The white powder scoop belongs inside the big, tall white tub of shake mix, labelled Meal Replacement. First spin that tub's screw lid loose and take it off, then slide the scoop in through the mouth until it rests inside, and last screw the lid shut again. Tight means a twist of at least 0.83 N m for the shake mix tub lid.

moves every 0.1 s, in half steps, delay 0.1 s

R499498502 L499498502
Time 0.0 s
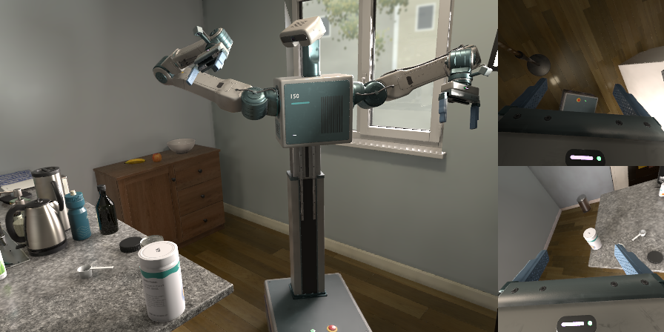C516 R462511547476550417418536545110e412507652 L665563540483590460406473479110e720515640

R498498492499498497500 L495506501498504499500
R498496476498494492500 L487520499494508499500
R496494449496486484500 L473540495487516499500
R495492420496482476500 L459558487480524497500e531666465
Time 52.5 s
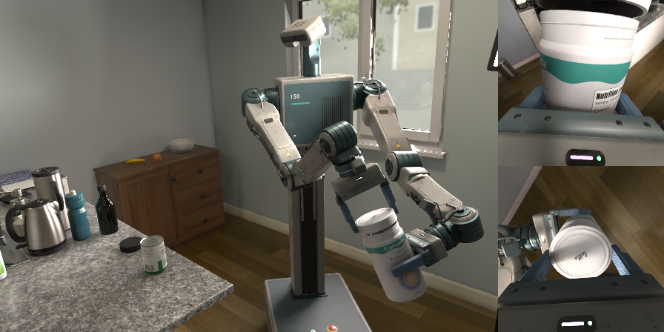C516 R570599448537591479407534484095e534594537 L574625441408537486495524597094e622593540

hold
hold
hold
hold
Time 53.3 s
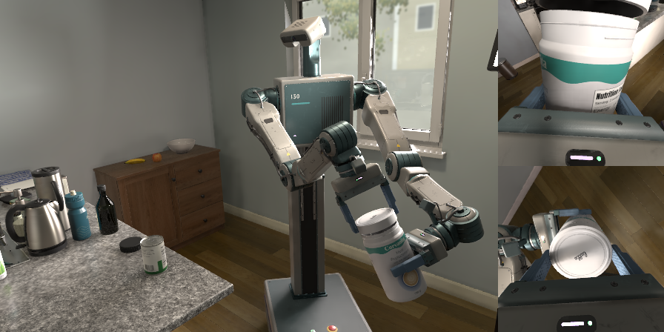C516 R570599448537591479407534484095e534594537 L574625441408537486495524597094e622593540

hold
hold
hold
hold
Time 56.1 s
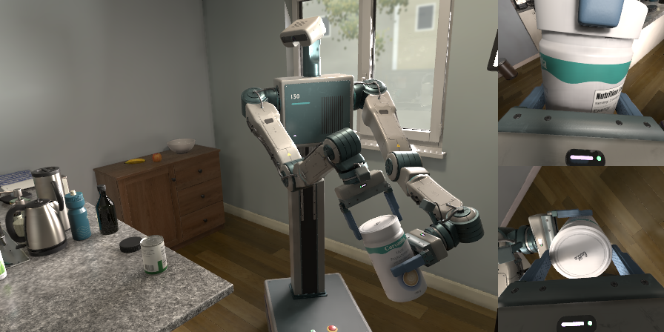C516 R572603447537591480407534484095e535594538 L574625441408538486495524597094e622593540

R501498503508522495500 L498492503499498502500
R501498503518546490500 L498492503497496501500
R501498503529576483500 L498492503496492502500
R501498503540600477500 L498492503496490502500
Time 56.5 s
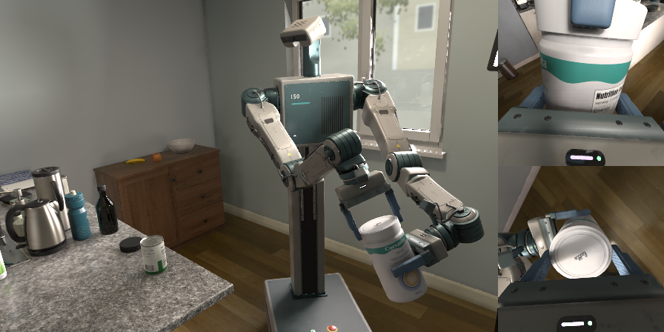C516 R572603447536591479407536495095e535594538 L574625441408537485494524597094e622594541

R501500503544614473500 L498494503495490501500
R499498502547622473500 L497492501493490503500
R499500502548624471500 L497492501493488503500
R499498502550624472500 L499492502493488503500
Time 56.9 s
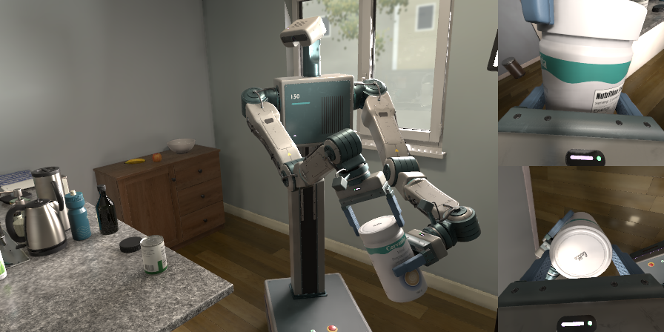C516 R573603447536591480428541556095e535594538 L574625441409536479488526596094e622599544

R501500503548624471500 L499492502493488503500
R501498503548624471500 L501492503495488504500
R501498503548624471500 L499492502493490503500
R501498503550622472500 L499492502496488502500
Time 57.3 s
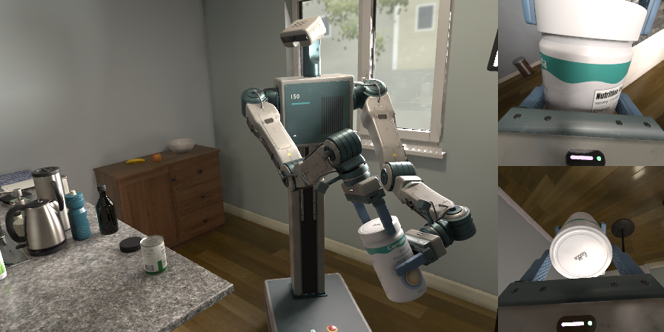C516 R573604447536591479490526596095e535594538 L574625440410533471481529594094e621605548

R501500503550622472500 L499492502496488502500
R501500503550624472500 L499492502496488502500
R501500503550624472500 L500492500493488503500
R501500503547624473500 L500492500493488503500
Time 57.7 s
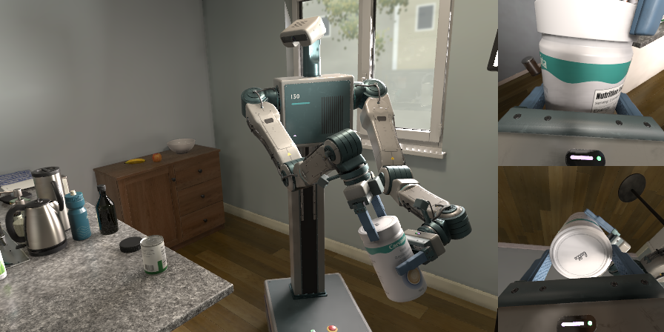C516 R573604447536591480557495582095e535594537 L574624440412531464474531592094e620609551

R500500504547624473500 L500492500493488503500
R500500504548624471500 L500492500495490501500
R501500503550624472500 L500492500496490502500
R501500503550622472500 L500492500496488502500
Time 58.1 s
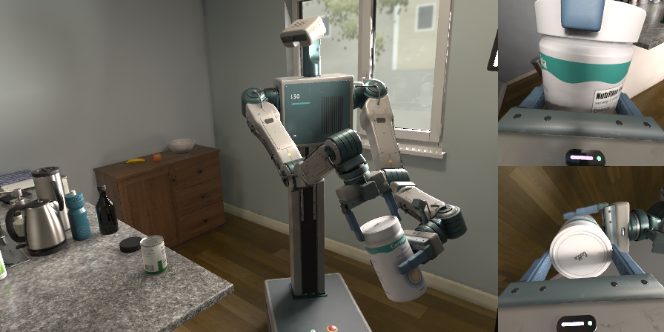C516 R573604447536591479592468521095e535594538 L574624440414528458467533588094e619613554

R501500503550622472500 L500492500495488504500
R500500504550624472500 L500492500493488503500
R500500504550624472500 L499494502495488501500
R500500504550624472500 L499492502495488501500
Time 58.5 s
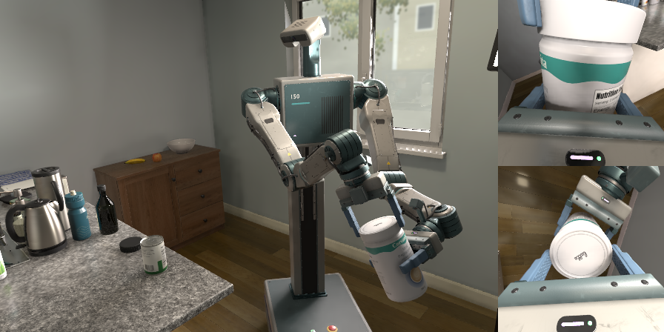C516 R573604447536591480575459448095e535594537 L575624439417526451461535585094e618616557

R500500504550622472500 L499494502496488502500
R501500503550624472500 L500494500495490501500
R501500503550624472500 L500492500493488503500
R502500504548624471500 L502492501493488503500
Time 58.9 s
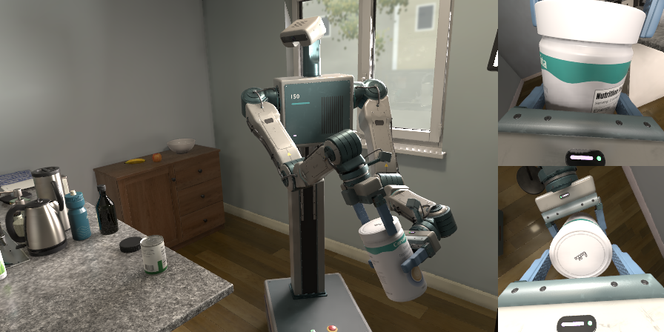C516 R573604447536591480515473405095e535594538 L575624439420524445455536582094e617619560

R501500505550622472500 L501494503493488503500
R502500504547620473500 L501492503495490501500
R501500503543608475500 L499492502496492502500
R501500503536590480500 L499494502496492502500
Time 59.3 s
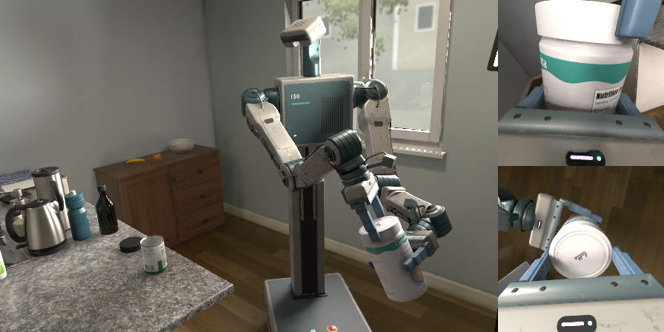C516 R573604447536591480446503416095e535594538 L575623439423521439449538577094e615621563

R501500503523558486500 L499494502
hold
hold
hold
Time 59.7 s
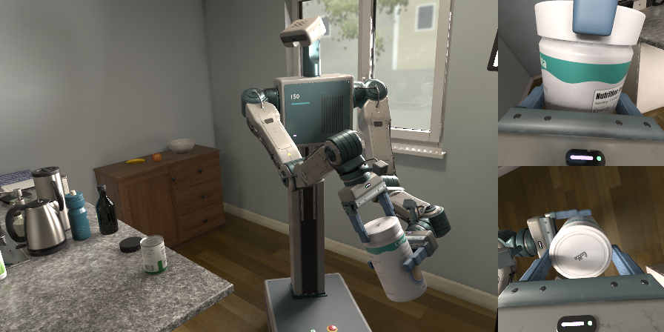C516 R573604447536591480421519442095e535594538 L575624439423521439449538577094e615621563

hold
hold
L500492500495490501517
hold
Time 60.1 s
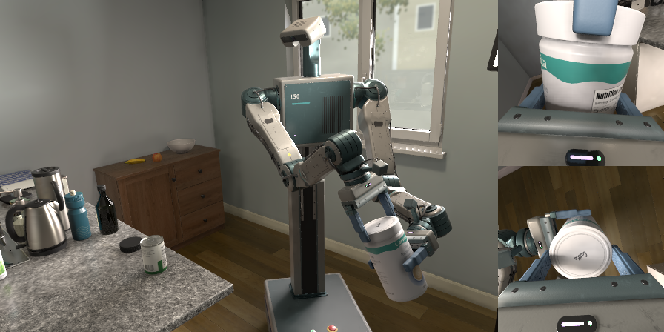C516 R573604447536591480420519442095e535594538 L575624439423521440449538578094e615621563

hold
L499494502
hold
hold
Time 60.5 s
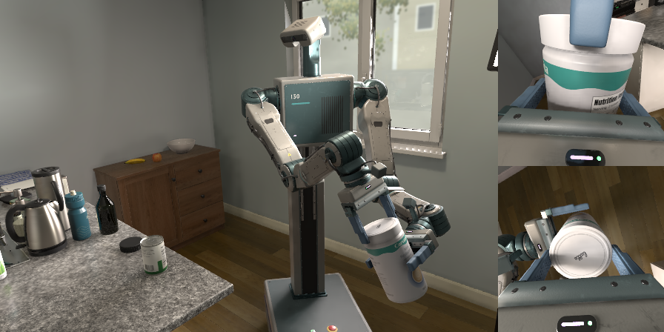C516 R573605447536591480418521446095e535594538 L575623438425520437447539576110e615622563

hold
hold
hold
hold
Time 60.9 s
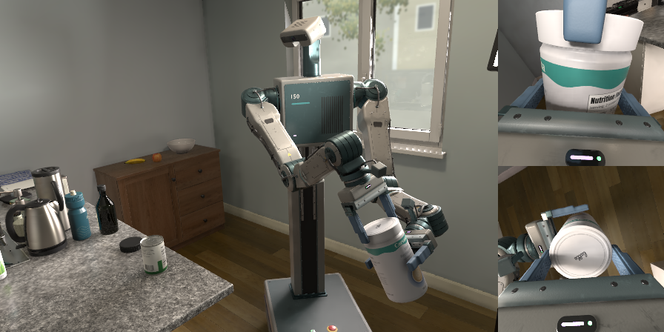C516 R573605447536591480418521446095e535594538 L575623438426519436446539574110e614622564

hold
L498496503
hold
hold
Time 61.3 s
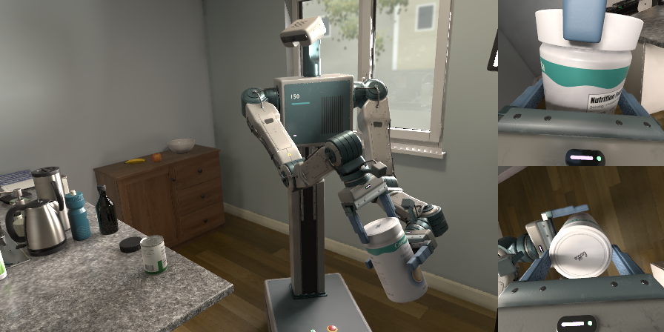C516 R573605447536591480418521446095e535594538 L575623438426519436446539574110e614622564

L498496503
R494494499
R485496493
R478498486
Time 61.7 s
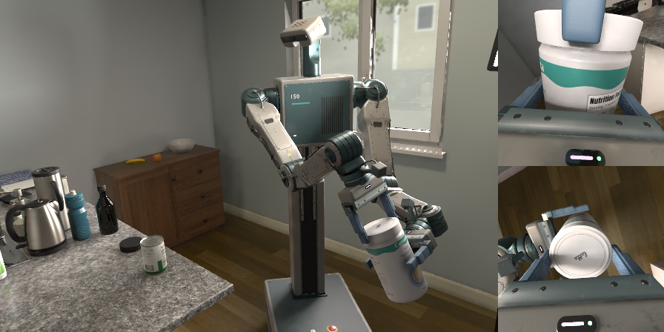C516 R573605447537591480419521446095e535594538 L575623438426519436446539574110e614622564

R474500482
R472500481
R470500480
R463502473499502497500
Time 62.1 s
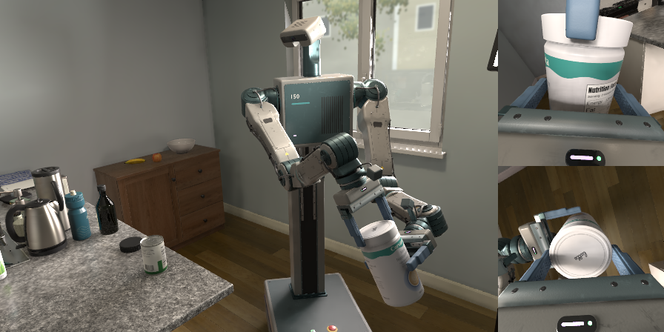C516 R569605444537591480419521446095e532593536 L575623438426519436446539574110e614622564

R448504462499506497500
R425506454500506500500
R400506453499502502500
R376504469496492507500
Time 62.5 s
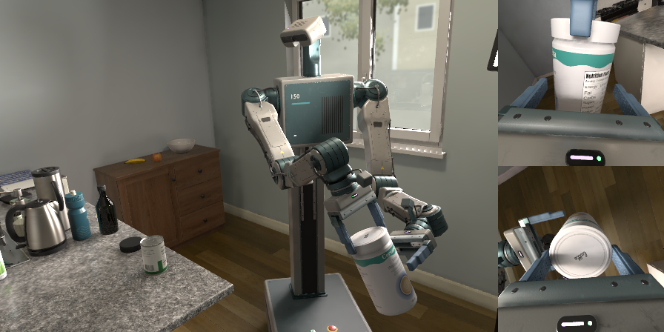C516 R562607438537591480418521448095e526590532 L575623438426519436446539574110e614622564

R361498493492480514500
R353494514488468521500
R351490526487462525500
R351490529487458525500
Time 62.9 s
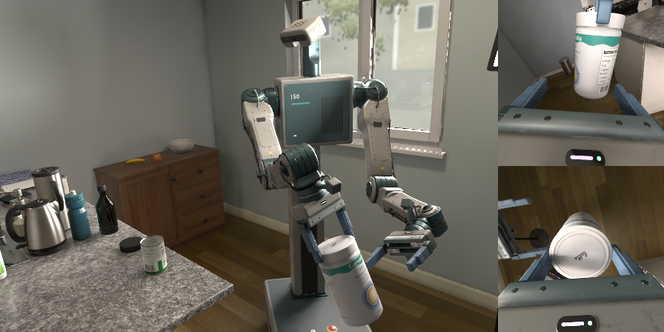C516 R541608434532592480421514440095e514590530 L575623438426519436446539575110e614622564

R351490529490458524500
R351492529492458525500
R351490529493458524500
R351490529494458525500
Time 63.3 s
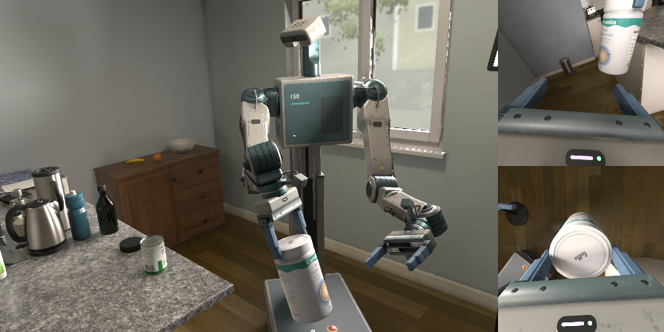C516 R516607438524595480437500422095e501594531 L575623438426519436446539574110e614622564

R351490529495456523500
R351490529497456524500
R351490529497456524500
R353490530498456522500
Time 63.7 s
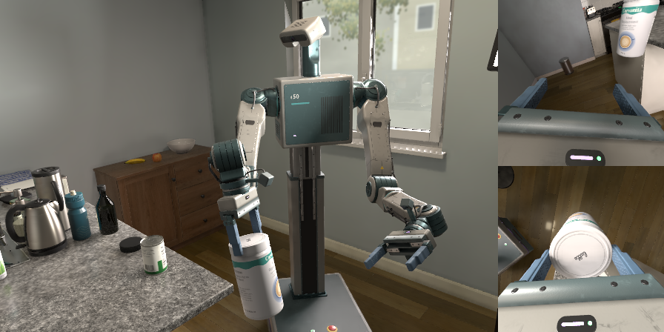C516 R491607442515597483459490409095e487594533 L575623438426519436446539574110e614622564

R353490530501456522500
R353488530502456520500
R353488530504456521500
R353488530504456521500
